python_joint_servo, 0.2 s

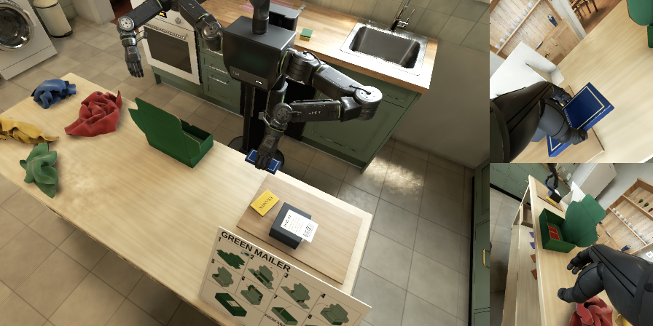R joints 64 119 -74 107 143 -60 -74, 312 -478 1002, 9 10 -99, 67 73 14, 35, tips 12 15 105, 18 63 105, 4 63 105, -11 63 102, -23 66 92. L joints 105 73 -110 135 54 -68 71, 446 239 958, 0 0 -100, -100 1 0, 55, tips 13 -7 104, 17 -75 107, 3 -75 105, -10 -74 102, -23 -74 91. Torso joints 690. Base. Camera 1031 438 1769, -53 -25 -81, -48 88 5
right.servo_j([1.113, 2.077, -1.290, 1.874, 2.502, -1.053, -1.293])
right.gripper.move(0.035)
right.move_thumb(0.012, 0.015, 0.105)
right.move_index(0.018, 0.063, 0.105)
right.move_middle(0.004, 0.063, 0.105)
right.move_ring(-0.011, 0.063, 0.102)
right.move_little(-0.023, 0.066, 0.092)
left.servo_j([1.831, 1.266, -1.917, 2.362, 0.946, -1.179, 1.234])
left.gripper.move(0.055)
left.move_thumb(0.013, -0.007, 0.104)
left.move_index(0.017, -0.075, 0.107)
left.move_middle(0.003, -0.075, 0.105)
left.move_ring(-0.010, -0.074, 0.102)
left.move_little(-0.023, -0.074, 0.091)
torso.move(0.690)
base.move(0.000, 0.000, 0.000)

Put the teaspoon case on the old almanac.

right.servo_j([1.114, 2.077, -1.291, 1.873, 2.503, -1.055, -1.295])
right.move_index(0.018, 0.063, 0.106)
right.move_middle(0.004, 0.064, 0.105)
right.move_ring(-0.011, 0.064, 0.103)
left.servo_j([1.807, 1.041, -1.892, 2.366, 0.920, -1.269, 1.450])
left.gripper.move(0.040)
left.move_thumb(0.011, -0.026, 0.102)
left.move_index(0.017, -0.071, 0.107)
left.move_middle(0.003, -0.064, 0.104)
left.move_ring(-0.010, -0.069, 0.102)
left.move_little(-0.023, -0.075, 0.091)
